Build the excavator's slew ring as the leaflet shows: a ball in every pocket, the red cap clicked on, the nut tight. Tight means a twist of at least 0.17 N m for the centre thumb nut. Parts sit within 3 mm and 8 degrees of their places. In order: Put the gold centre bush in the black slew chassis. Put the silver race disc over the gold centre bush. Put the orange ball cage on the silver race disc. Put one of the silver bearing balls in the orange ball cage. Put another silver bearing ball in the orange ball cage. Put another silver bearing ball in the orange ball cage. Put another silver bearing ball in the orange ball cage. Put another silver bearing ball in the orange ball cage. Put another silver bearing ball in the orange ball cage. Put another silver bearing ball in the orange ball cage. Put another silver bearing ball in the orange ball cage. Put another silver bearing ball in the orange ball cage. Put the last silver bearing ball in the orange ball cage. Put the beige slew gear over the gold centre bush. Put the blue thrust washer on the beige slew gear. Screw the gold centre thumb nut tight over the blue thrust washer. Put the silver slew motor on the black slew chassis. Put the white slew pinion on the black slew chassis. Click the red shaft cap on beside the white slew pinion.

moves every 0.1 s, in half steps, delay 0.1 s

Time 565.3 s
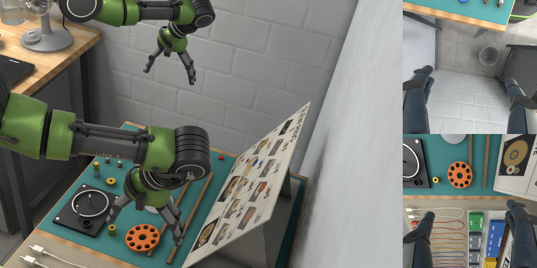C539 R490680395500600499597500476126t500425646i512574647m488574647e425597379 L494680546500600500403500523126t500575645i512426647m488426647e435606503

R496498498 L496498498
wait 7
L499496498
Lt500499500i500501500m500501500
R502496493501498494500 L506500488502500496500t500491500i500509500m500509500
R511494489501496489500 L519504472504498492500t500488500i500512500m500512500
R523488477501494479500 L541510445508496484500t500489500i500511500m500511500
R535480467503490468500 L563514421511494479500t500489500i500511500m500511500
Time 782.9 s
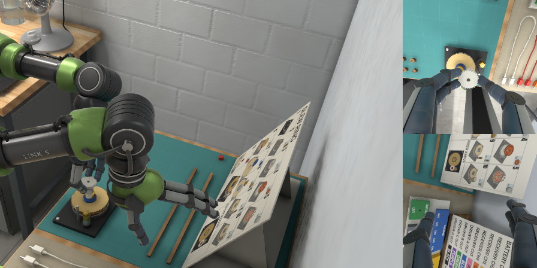C539 R505655378562578504578438505126t500425646i512574647m488574647e399617371 L453683425500600501470500405027t500522645i512477647m488477647e380626478

L473506478
hold
L496500498500500500500
hold
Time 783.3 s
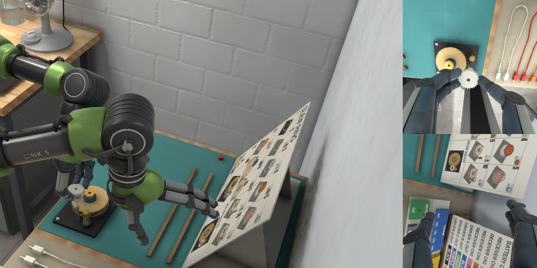C539 R505655378562578504578438505126t500425646i512574647m488574647e399617371 L448684421500600500468500405027t500522645i512477647m488477647e378626480

hold
L499498498
L499500498504500499500
L498504497510500497500
L496508495512500496500
L496508495
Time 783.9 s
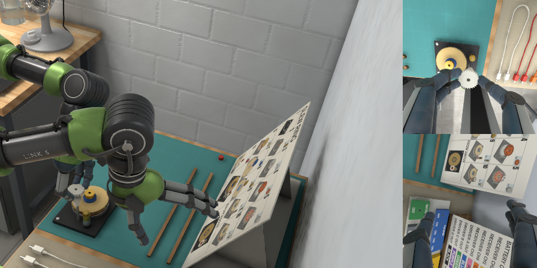C539 R505655378562578504578438505126t500425646i512574647m488574647e399617371 L449684421500600502468502405027t500522645i512477647m488477647e379626479

L498506497t500495499i500506498m500506498
L497504500502500499500
L498504501
hold
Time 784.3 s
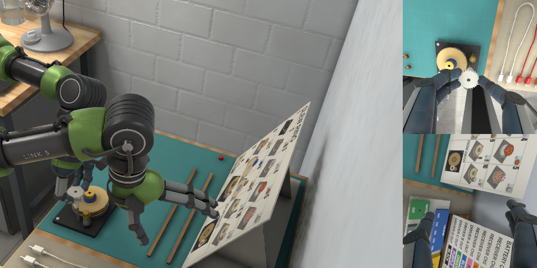C539 R505655378562578504578438505126t500425646i512574647m488574647e399617371 L448685420502600506469506405027t500522645i512478646m488478646e379626479

L498502501
hold
L497504500
L497508500
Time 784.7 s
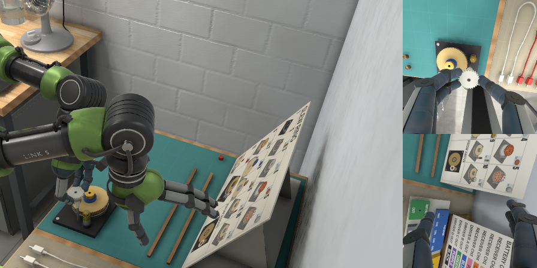C539 R505655378562578504578438505126t500425646i512574647m488574647e399617371 L449686421502600506468506405027t500522645i512478646m488478646e379626479

L497510500
L498512501
L498512501
L498514501
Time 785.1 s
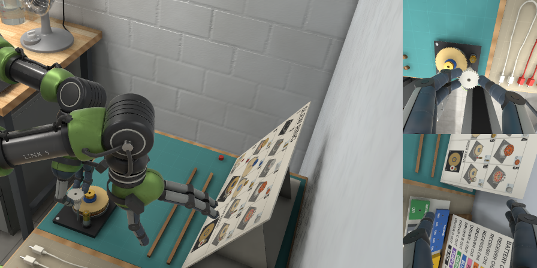C539 R505655378562578504578438505126t500425646i512574647m488574647e399617371 L448688421502600506468506405027t500522645i512478646m488478646e379626479

L497514500
L497514500
L497512500
L497512500
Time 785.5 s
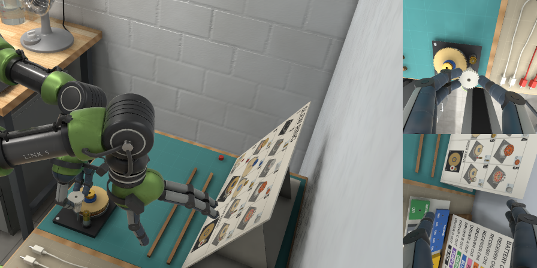C539 R505655378562578504578438505126t500425646i512574647m488574647e399617371 L448690421502600506469506405027t500522645i512478646m488478646e379626479

L500512500
L500514500
L498514501
L497514500
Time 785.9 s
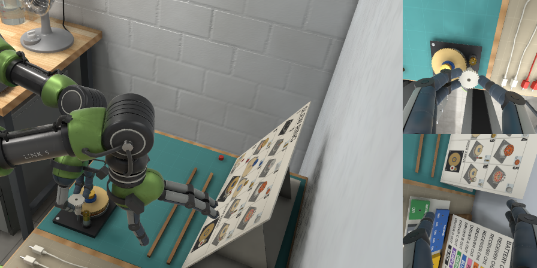C539 R505655378562578504578438505126t500425646i512574647m488574647e399617371 L449692421502600506468506405027t500522645i512478646m488478646e380626479

L497514500
L497514500
L497512500
L497514500
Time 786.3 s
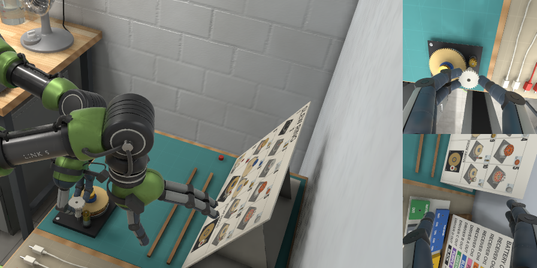C539 R505655378562578504578438505126t500425646i512574647m488574647e399617371 L448695421502600506469506405027t500522645i512478646m488478646e380626479

L497514500
L497514500
L499512498
L499512498
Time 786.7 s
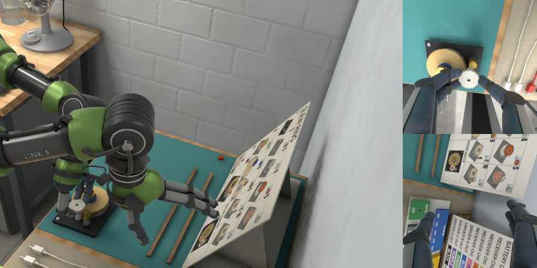C539 R505655378562578504578438505126t500425646i512574647m488574647e399617371 L448697421502600506468506405027t500522645i512478646m488478646e380626479

L499510498
L497506500
hold
hold
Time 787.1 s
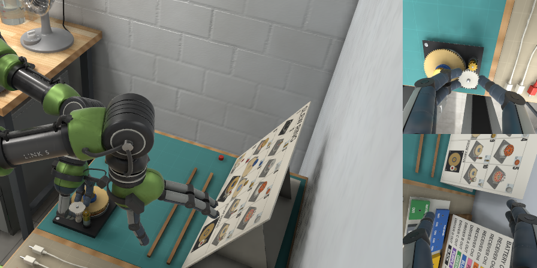C539 R505655378562578504578438505126t500425646i512574647m488574647e399617371 L448699421502600506469506405027t500522645i512478646m488478646e381626479

Lt500495499i500503499m500504499
Lt500498500i500501500m500501500
Lt500501500i500499500m500499500
Lt500502500i500498500m500498500
Lt500504500i500497500m500497500
Lt500504500i500497500m500497500
hold
Lt500503500
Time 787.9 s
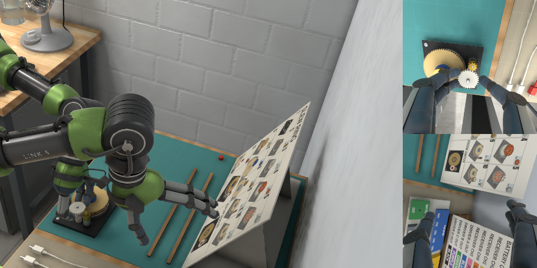C539 R505655378562578504578438505126t500425646i512574647m488574647e399617371 L448699421502600506468506405034t500526646i512475646m488475646e380626479

Li500499500m500499500
L500484500500498500500
L502466503500496500500
L519442515500486500500
L537428532500476500500t500495500i500504500m500504500
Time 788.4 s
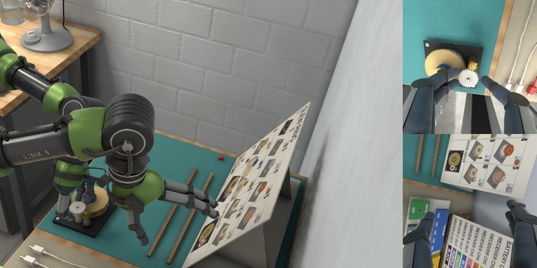C539 R505655378562578504578438505126t500425646i512574647m488574647e399617371 L449697421502600506469506405038t500529646i512473646m488473646e380626479

L566434552499468498500t500492500i500507500m500507500
L587452569499464498500t500496499i500503500m500503500
L603474580497462500500t500497500i500502500m500502500
L609488585497460500500t500495500i500505500m500505500
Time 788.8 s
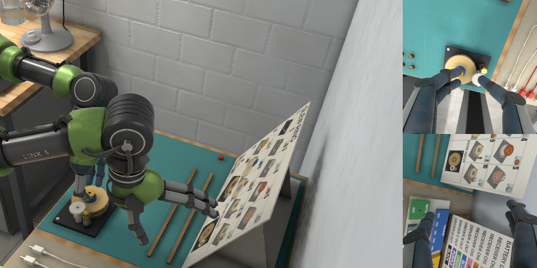C539 R504655378562578505578438505126t500425646i512574647m488574647e399617371 L457687428501600505484505401028t500523646i512478646m488478647e381626478

L610496586499460498500t500496500i500505500m500505500
L610498586499460498500t500496500i500505500m500505500
L610498586500460497500t500497499i500502499m500502499
L610498586499460498500t500499500i500499500m500501500
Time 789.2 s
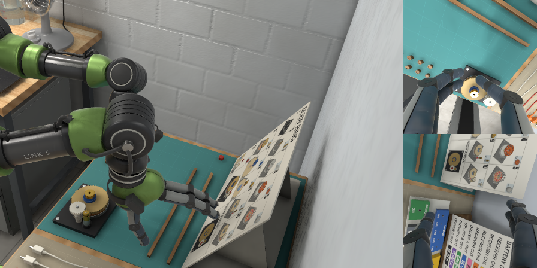C539 R505655378562578504578438505126t500425646i512574647m488574647e399617371 L476686441500600504506504400020t500519645i512482646m488482647e390626475

L612498585499460498500i500501500
L612498585499460498500
L612498585499460498500
L610498586500460497500
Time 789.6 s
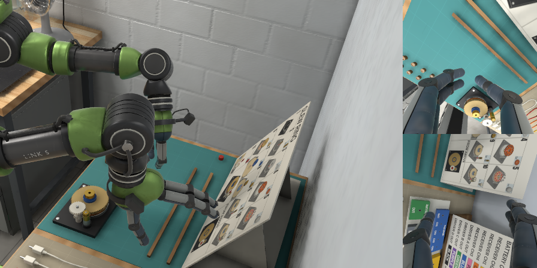C539 R505655378562578504578438505126t500425646i512574647m488574647e399617371 L494686455499600502529502404018t500518645i512483646m488483646e403624475

L610496586500460497500
L610496586500460497500
L610496586499460498500
L609498585499462498500
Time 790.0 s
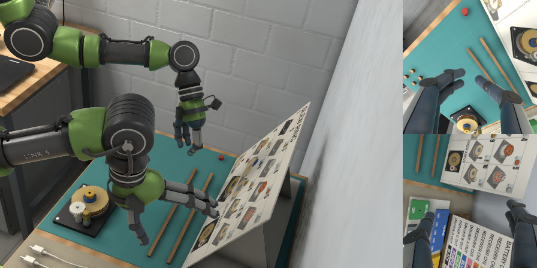C539 R505655378562578504578438505126t500425646i512574647m488574647e398617371 L513686470499600502550502413018t500518645i512483646m488483646e418619478

L604498581499462498500
L596498575499466498500
L574500559499474498500
L552502541500484497500
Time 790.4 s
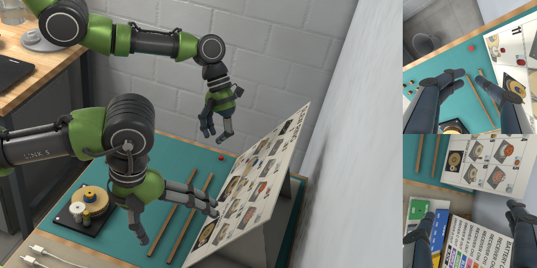C539 R505655378562578504578438505126t500425646i512574647m488574647e398617371 L530686483499600500567501426018t500518645i512483646m488483646e435611484

L526502523502492499500
L510500510502496499500
hold
hold
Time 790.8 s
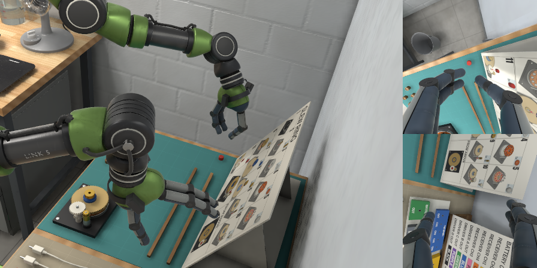C539 R505655379562578504578438505126t500425646i512574647m488574647e398617371 L537687489499600500572501431018t500518645i512483646m488483646e443604487

hold
hold
R497508500e504508499 L496506498e503508500
R497524500e504524499 L496522498e503524500
R496544498e503542500 L496542498e504540499
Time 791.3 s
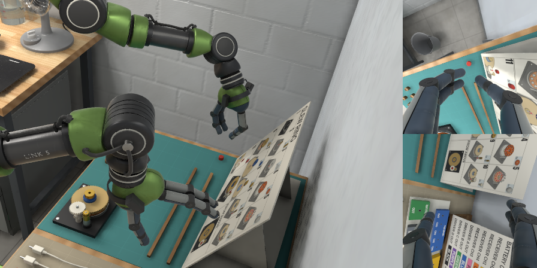C539 R505656379562578504578438505126t500425646i512574647m488574647e398617371 L537687489500600500572500431018t500518645i512483646m488483646e443604487

R498560497e503552500 L499558498e508546501
R498568497e502556499 L499564498e511548501
R499564498e503556500 L499564498e508550501
R497560500e503556500 L496558498e506552501
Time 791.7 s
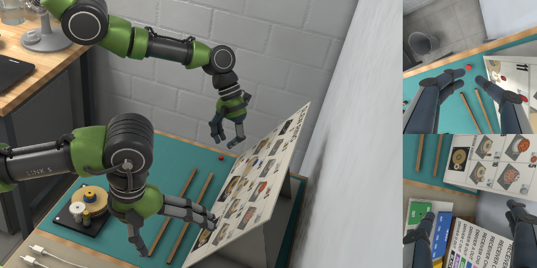C539 R505666378562578504578438505126t500425646i512574647m488574647e398625371 L537697489499600500572501431018t500518645i512483646m488483646e444612487

R497550500e504554499 L496550498e502556499
R496534498e506546501 L496534498e497552500
hold
hold
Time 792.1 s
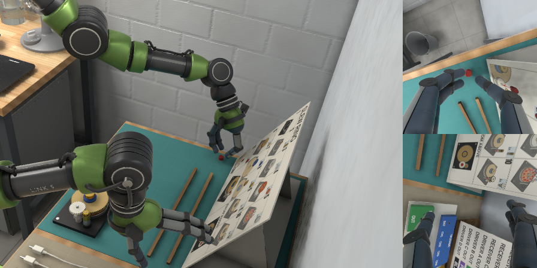C539 R505674379562578504578438505126t500425646i512574647m488574647e398634371 L537705489500600500572500431018t500518645i512483646m488483646e444621487

hold
hold
R497500500 L494508499
L494516499
L494522499
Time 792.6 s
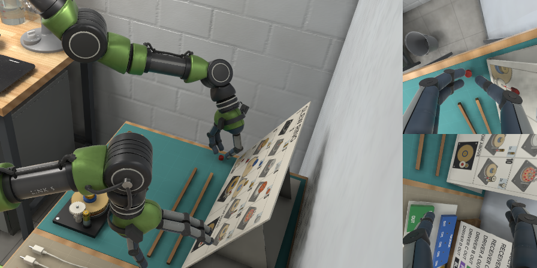C539 R505674378562578504578438505126t500425646i512574647m488574647e398636371 L537706489500600500572500431018t500518645i512483646m488483646e443623487

L497520500
hold
L497504500500500497500
hold
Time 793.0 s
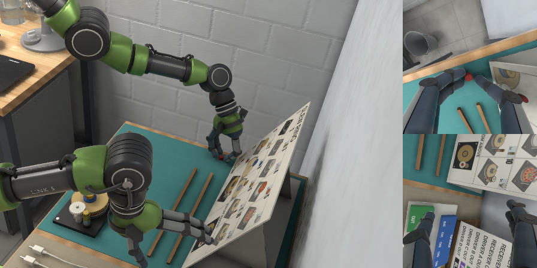C539 R505674379562578504578438505126t500425646i512574647m488574647e398636371 L537709489499600500572501431018t500518645i512483646m488483646e445622487

Lt500496500i500503500m500504500
Lt500495500i500504500m500505500
Li500504500m500505500
L496498498t500495500i500504500m500505500
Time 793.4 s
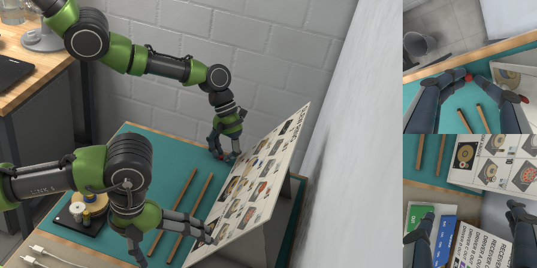C539 R505674379562578504578438505126t500425646i512574647m488574647e398636371 L537709489501600500572500431013t500515645i512485646m488485647e444622487

Lt500495500i500504500m500505500
Lt500498500i500504500m500505500
Lt500501500i500505500m500500499
Lt500496498i500501499m500503498
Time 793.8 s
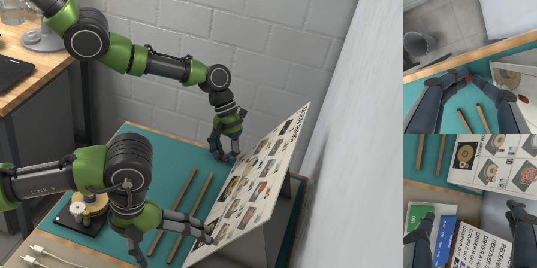C539 R505674379562578504578438505126t500425646i512574647m488574647e398636371 L537709489501600500572500431006t500512646i512489647m488489647e444622487

Lt500493497i500502499m500504498
Lt500494498i500500499m500503499
Lt500496499i500501499
Li500502499
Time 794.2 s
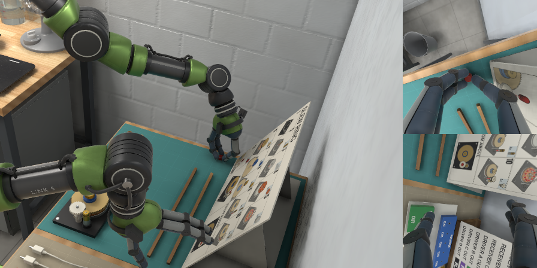C539 R505674379562578504578438505126t500425646i512574647m488574647e398636371 L537709489500600500572500431005t500511645i512489646m488489647e444622487

L496496498
L496486498
L496472498
L494444495500502500500
L486420488500504500500m500504499
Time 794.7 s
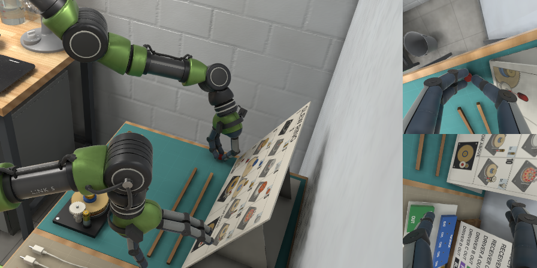C539 R505674379562578504578438505126t500425646i512574647m488574647e398636371 L537708489500600500573500431005t500511645i512489646m488489647e443623487

L465406474500506500500
L440408455500508500500t500496498i500503499
L416430438500508500500t500495498
L401454425501508502500m500505498
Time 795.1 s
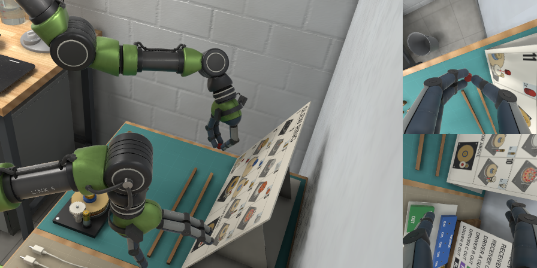C539 R505674379562578504578438505126t500425646i512574647m488574647e398636371 L533695486501600500570499429005t500511645i512489646m488489647e435630484

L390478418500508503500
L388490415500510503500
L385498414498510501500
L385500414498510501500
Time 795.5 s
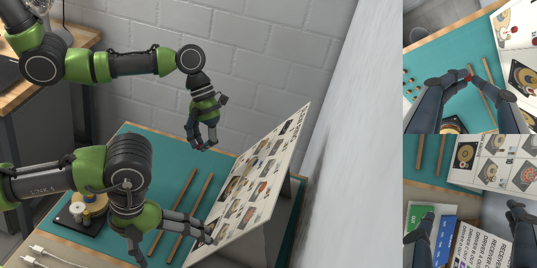C539 R504674378562578504578438505126t500425646i512574647m488574647e398636371 L517689473501600500567500426004t500511645i512489646m488489647e418638479

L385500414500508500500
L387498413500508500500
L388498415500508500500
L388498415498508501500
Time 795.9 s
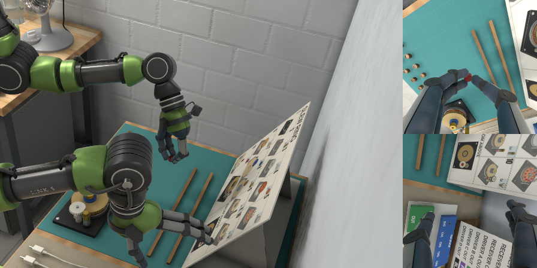C539 R505674378562578504578438505126t500425646i512574647m488574647e399636371 L499689459501600500563500422004t500511645i512489646m488489647e401643476

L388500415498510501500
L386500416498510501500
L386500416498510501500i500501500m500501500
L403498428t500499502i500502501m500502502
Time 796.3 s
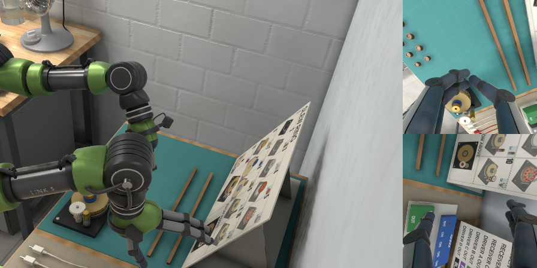C539 R505674378562578504578438505126t500425646i512574647m488574647e399636371 L481689445501600500559500419000t500506644i512492645m488493645e385645476

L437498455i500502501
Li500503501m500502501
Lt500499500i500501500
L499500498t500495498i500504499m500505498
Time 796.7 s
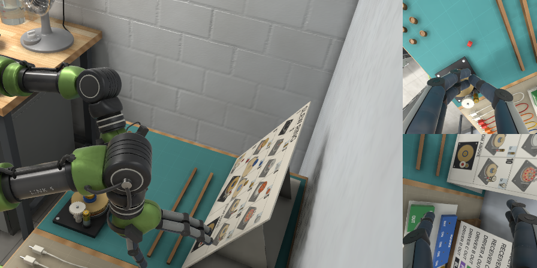C539 R504674378562578504578438505126t500425646i512574647m488574647e399636371 L468689436501600500557500418000t500506646i512493647m488495647e377644479

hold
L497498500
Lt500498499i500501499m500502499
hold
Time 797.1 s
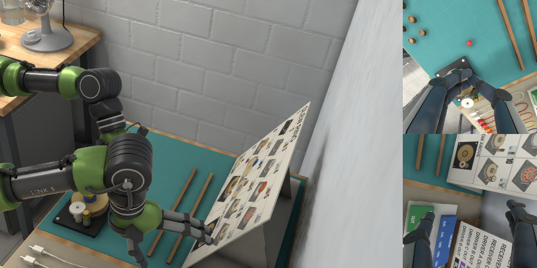C539 R505674378562578504578438505126t500425646i512574647m488574647e399636371 L469689436500600500557500418000t500505645i512495646m488496647e377644479

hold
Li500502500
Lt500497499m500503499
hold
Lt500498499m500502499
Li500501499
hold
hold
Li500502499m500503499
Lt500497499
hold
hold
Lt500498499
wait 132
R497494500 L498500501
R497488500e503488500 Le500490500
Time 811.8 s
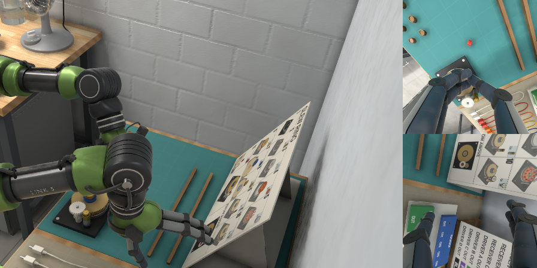C539 R505674378562578504578438505126t500425646i512574647m488574647e399636371 L468689436500600500557500418000t500505645i512495646m488496647e377644479

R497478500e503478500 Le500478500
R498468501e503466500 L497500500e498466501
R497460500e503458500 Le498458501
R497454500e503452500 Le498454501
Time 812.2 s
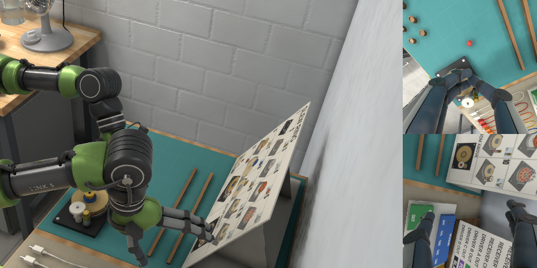C539 R505671378562578504578438505126t500425646i512574647m488574647e399633371 L469689436500600500557500418000t500505645i512495646m488496647e377642479

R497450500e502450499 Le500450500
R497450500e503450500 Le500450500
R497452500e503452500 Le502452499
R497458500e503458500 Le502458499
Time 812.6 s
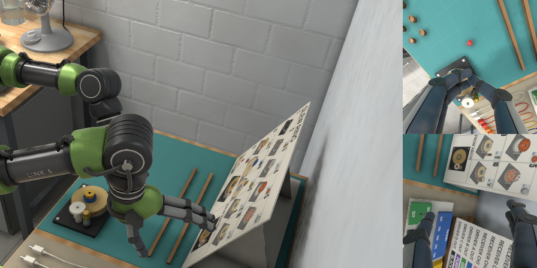C539 R504664378562578504578438505126t500425646i512574647m488574647e399625371 L468689436500600500557500418000t500505645i512495646m488496647e376634479

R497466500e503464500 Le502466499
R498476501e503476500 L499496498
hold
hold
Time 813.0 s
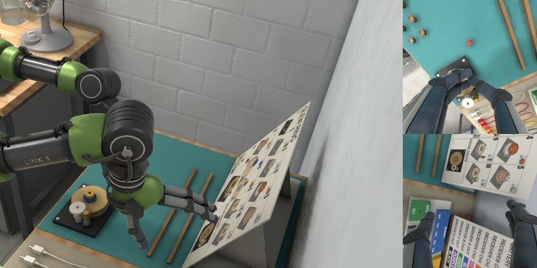C539 R504658378562578504578438505126t500425646i512574647m488574647e398619371 L468689436500600500557500418000t500505645i512495646m488496647e377628479

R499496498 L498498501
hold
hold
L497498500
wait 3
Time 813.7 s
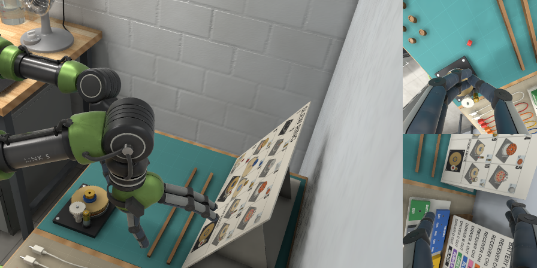C539 R505657378562578504578438505126t500425646i512574647m488574647e399619371 L468689436500600500557500418000t500505645i512495646m488496647e377627479

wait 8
L502490503500502500500t500499499i500501499m500501499
L505482506500506500500t500505500i500495500m500495500
L512478509500520500500t500512500i500489500m500488500
L514482512500534500500t500514501i500487501m500486501
L517488512500544500500
